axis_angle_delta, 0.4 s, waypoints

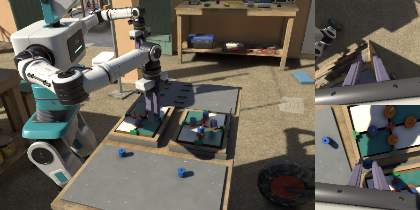R 483 -248 113, 0 0 -100, 59 81 0, 24. L 377 411 127, 0 0 -100, 60 80 0, 29. Camera 556 -1146 659, -6 87 -48, 100 4 -4

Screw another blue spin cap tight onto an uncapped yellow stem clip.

right position: -0.7 5.1 0.2; rotation: 0.01 0.00 1.00 39.4; gripper: 0.0
left position: 0.0 0.0 0.0; rotation: -0.34 0.03 0.94 0.1
